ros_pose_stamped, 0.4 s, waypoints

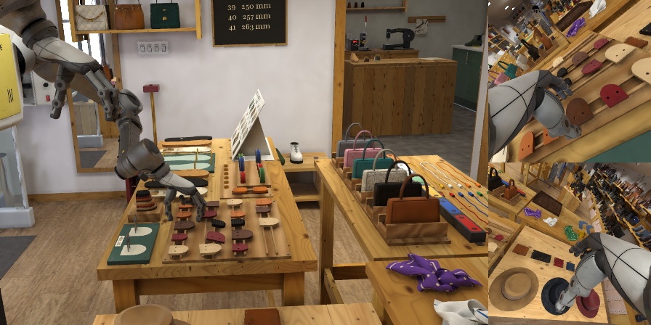R 528 -239 1338, 0 0 -100, 100 0 0, 104, tips 9 -10 133, 25 112 135, 7 113 135, -11 113 131. L 528 260 907, 0 0 -100, -97 -26 0, 70, tips 12 -8 134, 26 -94 136, 6 -94 135, -11 -44 71. Base. Camera 1045 -1108 1521, -22 93 -29, 97 22 -3
right_pose: {position: {x: 0.5280, y: -0.2393, z: 1.3377}, orientation: {x: -0.707, y: -0.707, z: 0.001, w: 0.001}}
right_gripper: {position: 0.1037}
right_thumb: {thumb_x: 0.0088, thumb_y: -0.0100, thumb_z: 0.1331}
right_index: {index_x: 0.0249, index_y: 0.1122, index_z: 0.1349}
right_middle: {middle_x: 0.0065, middle_y: 0.1127, middle_z: 0.1353}
right_ring: {ring_x: -0.0114, ring_y: 0.1131, ring_z: 0.1313}
left_pose: {position: {x: 0.5280, y: 0.2600, z: 0.9069}, orientation: {x: -0.794, y: 0.608, z: 0.001, w: 0.000}}
left_gripper: {position: 0.0704}
left_thumb: {thumb_x: 0.0115, thumb_y: -0.0076, thumb_z: 0.1339}
left_index: {index_x: 0.0257, index_y: -0.0942, index_z: 0.1356}
left_middle: {middle_x: 0.0064, middle_y: -0.0942, middle_z: 0.1353}
left_ring: {ring_x: -0.0112, ring_y: -0.0437, ring_z: 0.0711}
base: {forward: 0.0000, left: 0.0000, turn_left: 0.000}

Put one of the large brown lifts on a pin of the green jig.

right_pose: {position: {x: 0.5282, y: -0.2390, z: 1.3377}, orientation: {x: -0.707, y: -0.707, z: 0.001, w: 0.001}}
left_pose: {position: {x: 0.5298, y: 0.2583, z: 0.8899}, orientation: {x: -0.794, y: 0.608, z: 0.001, w: 0.000}}
left_gripper: {position: 0.0605}
left_thumb: {thumb_x: 0.0125, thumb_y: -0.0121, thumb_z: 0.1339}
left_index: {index_x: 0.0256, index_y: -0.0894, index_z: 0.1356}
left_middle: {middle_x: 0.0063, middle_y: -0.0887, middle_z: 0.1353}
left_ring: {ring_x: -0.0111, ring_y: -0.0437, ring_z: 0.0710}
base: {forward: -0.0002, left: 0.0003, turn_left: 0.000}
